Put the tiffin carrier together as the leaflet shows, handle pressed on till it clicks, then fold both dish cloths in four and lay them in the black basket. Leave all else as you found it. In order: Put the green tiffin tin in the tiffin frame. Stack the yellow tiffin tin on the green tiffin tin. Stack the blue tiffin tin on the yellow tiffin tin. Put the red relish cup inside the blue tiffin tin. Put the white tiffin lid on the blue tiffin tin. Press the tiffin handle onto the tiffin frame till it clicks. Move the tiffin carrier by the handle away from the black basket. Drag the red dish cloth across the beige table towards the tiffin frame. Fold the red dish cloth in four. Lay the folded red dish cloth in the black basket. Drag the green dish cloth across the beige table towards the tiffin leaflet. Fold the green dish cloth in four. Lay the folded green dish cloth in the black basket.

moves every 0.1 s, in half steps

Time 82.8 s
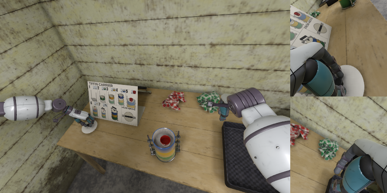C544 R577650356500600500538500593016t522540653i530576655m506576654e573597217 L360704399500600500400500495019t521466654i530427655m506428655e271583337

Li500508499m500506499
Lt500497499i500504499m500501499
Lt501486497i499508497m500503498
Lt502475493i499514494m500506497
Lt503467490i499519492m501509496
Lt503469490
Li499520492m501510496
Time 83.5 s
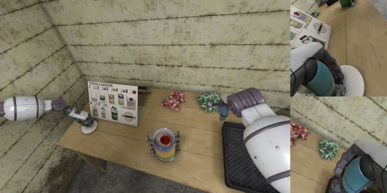C544 R577650356500600500538500593016t522540653i530576655m506576654e573597217 L360704399500600500400500495013t521464653i530430655m506430655e271583337

hold
hold
L500474500
L500442500
L508408499
L515396493500504500500
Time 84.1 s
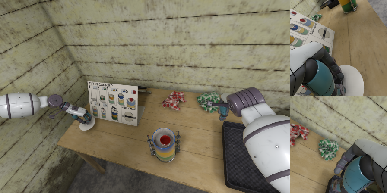C544 R577650357500600500538500593016t522540653i530576655m506576654e573596217 L361691399500600500400500495013t521464653i529430655m506431655e268580333

L540400483500508500500
R500502500 L565418475498514500500
L586438468498518500500
L597450464498520500500
L601460459498520500500e536502545
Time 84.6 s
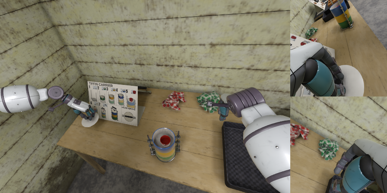C544 R577650357500600500538500593016t522540653i530576655m506576654e573597217 L380672391499600500400499510013t521464653i529430655m506431655e269578335

L601464459500522500500e540502548
L601464459500522498500e547504551
L603464459498522498500e551502554
L601466459498520500500
L603466459500520500500
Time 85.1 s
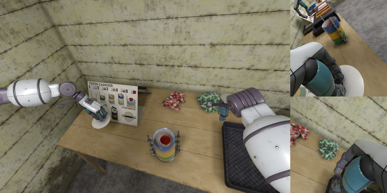C544 R577650356500600500538500593016t522540653i530576655m506576654e573596217 L406663379499600500404499528013t521464653i529430655m506431655e281578348

L603464459500520498500
L601464459500522498500e572498557
L601464459500522498500e578494558
L601464459500522500500e584494557
L601464459498520500500e590496554
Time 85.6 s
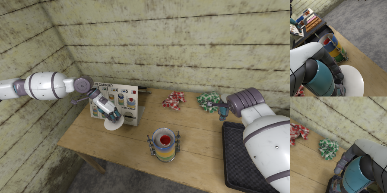C544 R577650356500600500538500593016t522540653i530576655m506576654e573597217 L433654368499600500412499547013t521464653i529430655m506431655e301578363

L601462459500520500500e591494550
L601464459500520498500t504469489e599494547
L601466459500522498500e602494544
L601464459500522498500e608492539
L602464457500520500500e611492535
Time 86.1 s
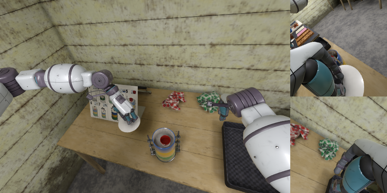C544 R577650356500600500538500593016t522540653i530576655m506576654e573597217 L459644357500600500422500563013t521464653i529430655m506431655e327576375

L603464459500520500500e614492528
L601464459500522500500e615492522
L599464460500522498500e614490516
L601466459500520498500e617490511
L601472459500520500500e621494507
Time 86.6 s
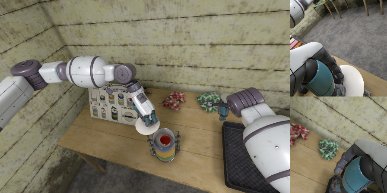C544 R577650356500600500538500593016t522540653i530576655m506576654e573596217 L485635346499600500435500576013t521464653i529430655m506431655e358573380

L599484460500520500500e617500499
L580522467500516498500e594518495
L555562477502512498500e565538491
L523584490e534548495
L506570497e512538496
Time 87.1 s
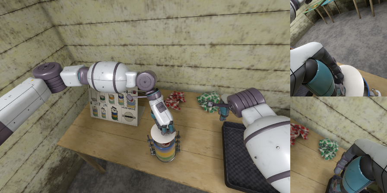C544 R577650356500600500538500593016t522540653i530576655m506576654e573597217 L501646340499600500444499583013t521464653i529430655m506431655e380579379

L496542503e500520498
hold
hold
hold
L502514498501500506500
